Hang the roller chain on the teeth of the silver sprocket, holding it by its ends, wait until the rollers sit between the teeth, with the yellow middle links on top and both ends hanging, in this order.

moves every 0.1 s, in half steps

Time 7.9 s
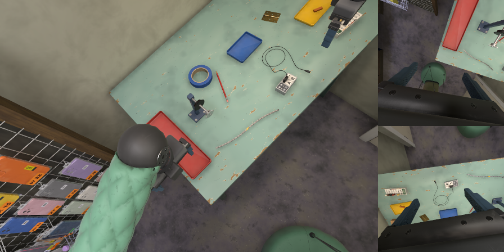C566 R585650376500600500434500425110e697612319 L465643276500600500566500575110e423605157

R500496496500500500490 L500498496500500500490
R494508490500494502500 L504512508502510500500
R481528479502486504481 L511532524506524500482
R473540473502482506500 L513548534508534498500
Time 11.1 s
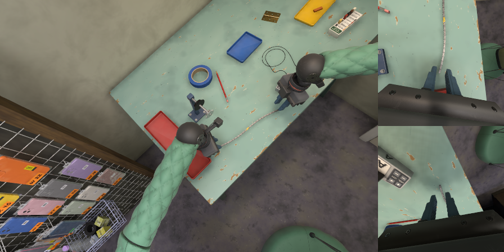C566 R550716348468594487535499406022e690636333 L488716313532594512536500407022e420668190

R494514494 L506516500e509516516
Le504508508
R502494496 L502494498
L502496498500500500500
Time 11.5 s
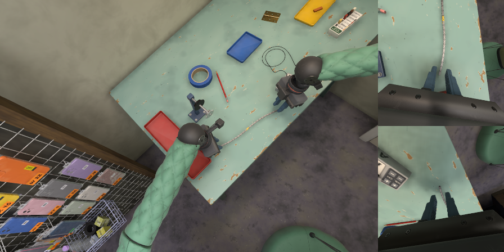C566 R550717348468594488536500407022e689636333 L489717313532594512536500407022e420669190

hold
R502496498
R502492496
hold
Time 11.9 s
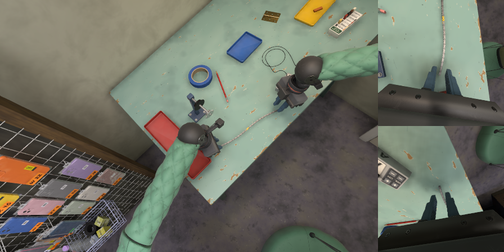C566 R550716348468594488536500407022e689636333 L489717313532594512536500407022e420669190

hold
hold
R500512496 L498512494
R498528494 L496526492
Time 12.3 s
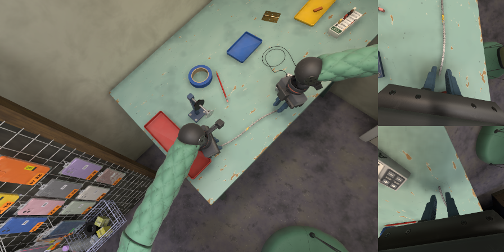C566 R550719348468594487536500407022e689636334 L489719312532594512536500407022e420669190

R498532494 L494530492
R500524496 L496522494
R502512498 L500514496500502500500
R502504498 L502506498
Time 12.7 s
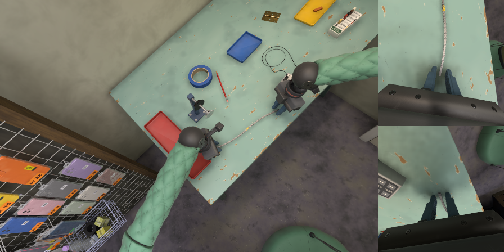C566 R549724347468594487536500407022e687636334 L488724312532594512535500406022e420673189

R502500498
hold
R500498498500500500478 L500496498500500500478
hold
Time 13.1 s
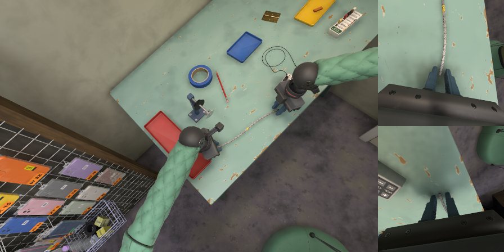C566 R549724348468594487536500407020e687636335 L488724312532594511535499406008e420673189

R502496496
R502496496
L500498496
hold
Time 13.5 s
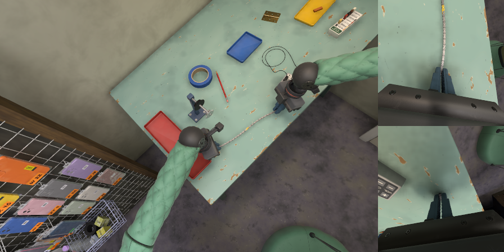C566 R549724347468594487536500407005e687636335 L488724312532594511535500406005e420673189

hold
hold
hold
R498468498510496506500 L500466496510498506500
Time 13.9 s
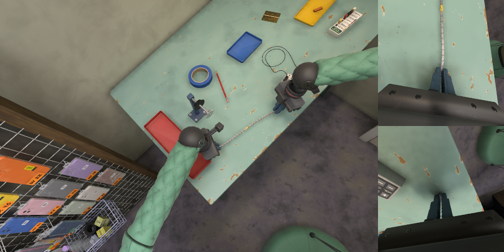C566 R549724348468594488536500407005e687636335 L488724312532594512535500406005e420673189

R494440500518492513500 L498436494518498513500e492462486
R490430498525490517500e532524489 L496422492525498519500e489448482
R488434498529488519500 L494426492527498521500e489454478
R482442501529488519500 L490434494527498519500e491460478
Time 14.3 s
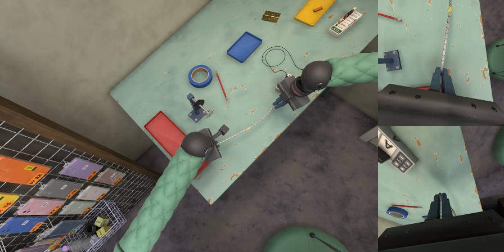C566 R547710348456590503542523412005e694643332 L487708311518594530535522409005e417663184

R476442503529488519500 L484434495527498519500e489462472
R474444501529488519500 L482438493529498519500
R474440499531488519500 L480436491529496521500
R472442499531488519500 L480438491529496521500
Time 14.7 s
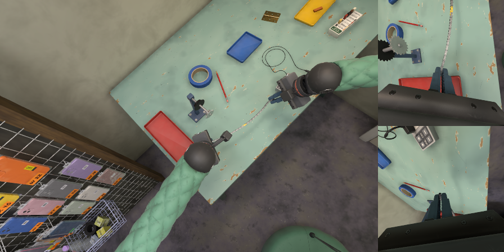C566 R541698349444581517544547424005e698647330 L483695310503587549532546417005e415654176

R470442501531488517500 L480440493527498521500
R468446501531488517500 L478444493527498521500
R466448503531490517500 L476448491527498521500
R464448501531490517500 L474448491529498521500e493488472
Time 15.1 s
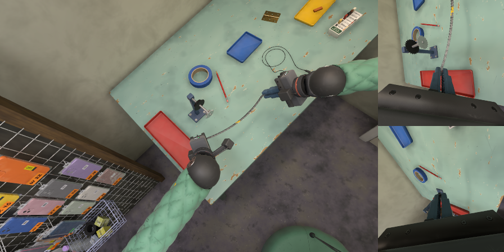C566 R533687350432568529543568441005e697644330 L478684308489575565524566428005e413649169

R464450501533490517500 L474450493529496521500e495490478
R464452501533490517500 L474454493529496521500e493498476
R466456503533492515500 L474458495527498521500
R466456503533492515500 L474460495527498521500
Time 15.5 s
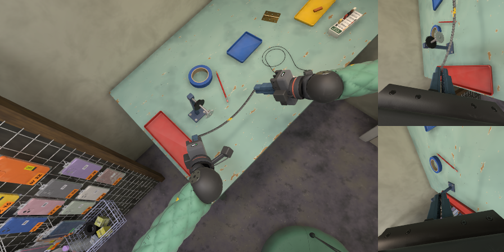C566 R526678351423551538538584462005e694640331 L472675308477558578513582444005e411647163

R464458505533492515500 L474464495527496521500
R464462505535492517500 L474468495529496523500
R466464505535492517500 L476472497529496523500
R470468505535494515500 L476476497527496521500
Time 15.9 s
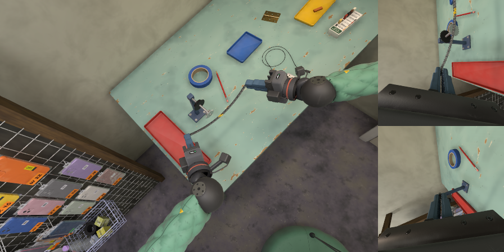C566 R518670352416532544529595487005e690638333 L466668307467536587500592462005e410651159

R472472507535494515500 L478478499527496521500
R472476507535494515500 L480484499527496523500e496536496
R474480509533496515500 L482488501527496521500e496540498
R478484511524496511500 L480492505521498515500e500538504
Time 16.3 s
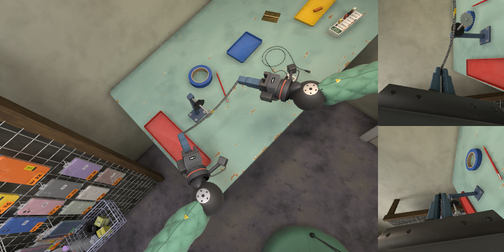C566 R512666355412513545520597511005e685640336 L462666308460514591487597480005e409657157

R480490511516498507500 L482498507514500510500e500532504
R488498504e476504513 L488504504506500506500
R496504500e484506509 L496504498
Re490504504 L500504496
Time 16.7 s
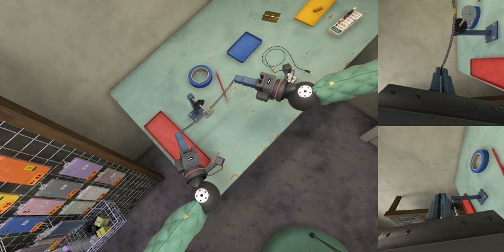C566 R509667356411508545517597516005e683641338 L460667309460509591483597483005e408662157

hold
hold
hold
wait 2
L502494496
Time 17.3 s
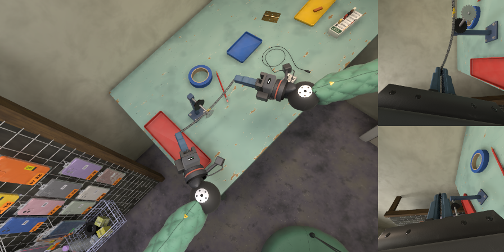C566 R509667356411509545517597516005e682641338 L459667309460509591483597483005e408662156

hold
hold
hold
R500508496 L500508496
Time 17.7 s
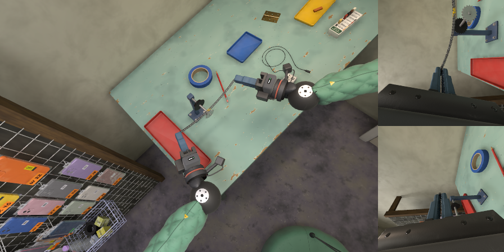C566 R509667356411508545517597516005e683641338 L460667309460509591483597483005e408662156

R500518496 L500518496
R500518498 L500518496
R500512498 L500514498
R500508498 L500512498
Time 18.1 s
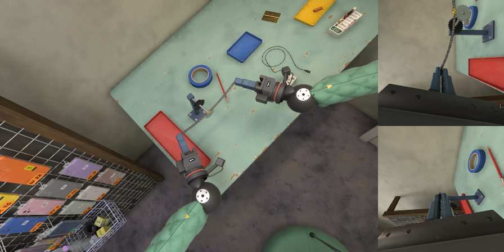C566 R509672356411508545517597516005e682642339 L460671309460509591483597483005e408665156

R500510498 L500512496
R500518496e488498508 L500518496e502514506
R500526496e482504509 L502528498e504520506
R498538494e476504513 L506540500e500530514
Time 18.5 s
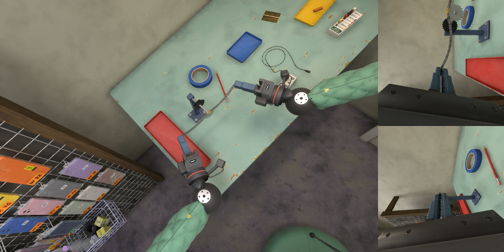C566 R509677356411508545517597516005e681643339 L460677309460509591483597483005e408667157

R494552490e466492515 L508550504e505540516
R487560484500500502500e449480520 L514560510502500498500e509550524
R479564477498500504500e433472524 L521566515504500498500e513556532
R473562471494500506500e415464527 L529564523506500496500
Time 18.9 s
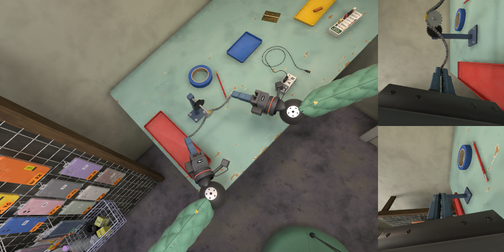C566 R506691353411507545515598514005e672640343 L463690312460508591484598485005e410676161

R467556465492500506500e399456527 L535556529508500492500
R461548457492500506500e383452526 L543548537510500492500
R454536454492500508500e375448522 L545536540510500492500
R454524454492498508500e370444512 L547524540508500492500
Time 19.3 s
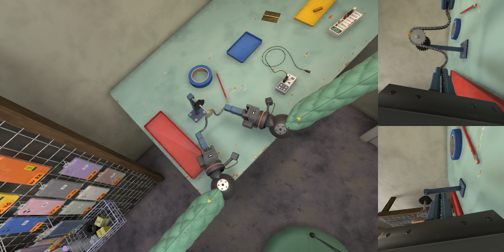C566 R497701344411504545509599508005e651630347 L472701321460505591491599491005e415689171

R456510455494498506500e384458506 L543512537508502492500
R473500471496500504500e430484504 L529502521
R494498488e472502503 L510498506
hold
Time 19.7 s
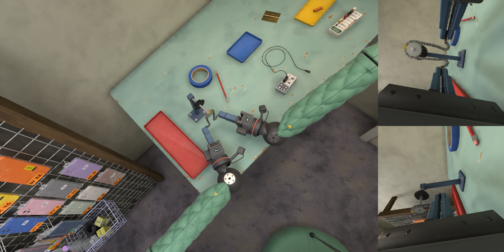C566 R492702340411503545506600506005e637624348 L477702325461503592494600494005e418693178

hold
hold
hold
R500496498500500500540 L500498496500498500540
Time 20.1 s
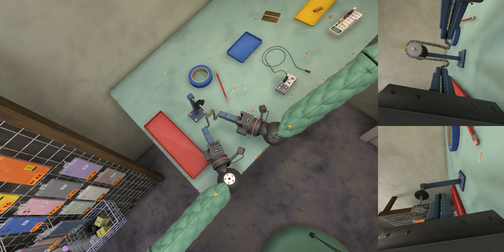C566 R492702340411503545507600506005e637624348 L477702325461503592494600494005e418693178

R500496498500500500540 L500498498500498500540
R502496498500500500540 L502496498500500500540
R500498498500500500540 L500496498500500500538
R500496496500500500538 L500496496
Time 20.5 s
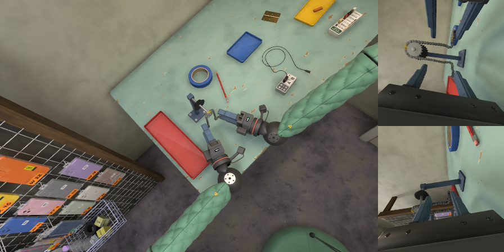C566 R492702340411503545507600506057e637624348 L477702325460503592494600493066e418693178

R500496496
hold
hold
R508496496 L502496490
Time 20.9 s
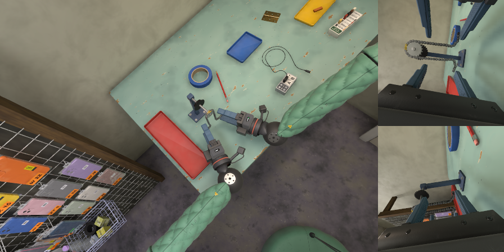C566 R492702340411503545507600506066e637624348 L477702325460503592494600493066e418693178

R522492493 L505494476
R544488487 L508488454
R567484480 L514484431
R581482475 L517482417e482498453
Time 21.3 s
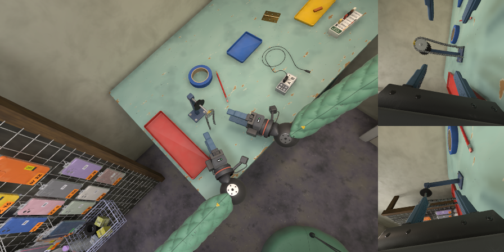C566 R504700337411503545507600505066e648626347 L479700314460504592494600493066e416694173

R589480475 L519482407e482496449
R569484480 L514484428e487498458
R534492489 L507492466
hold
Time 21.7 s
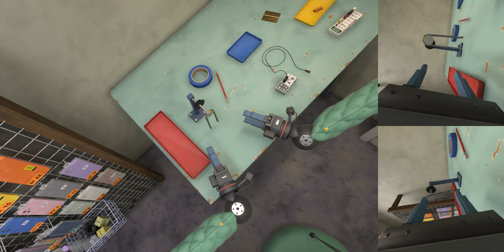C566 R515698334411503545506600506066e667631343 L482698302460503592494600493066e413692164

R496500500 L498500500
hold
hold
hold
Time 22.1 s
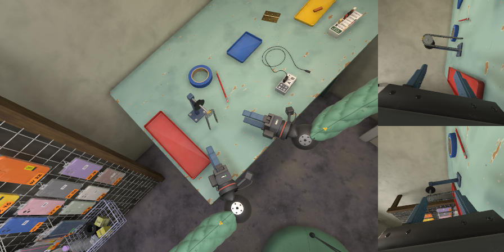C566 R515698334411503545507600505066e667631343 L481698302460503592494600493066e413693164

hold
hold
hold
hold
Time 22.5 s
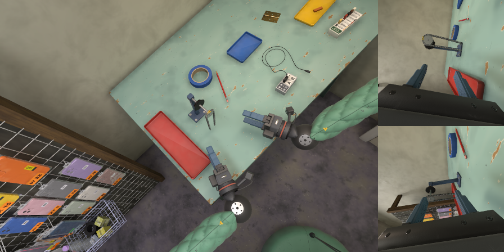C566 R515698334411503545507600505066e667631343 L481698302460503592494600493066e413693164

hold
hold
hold
hold
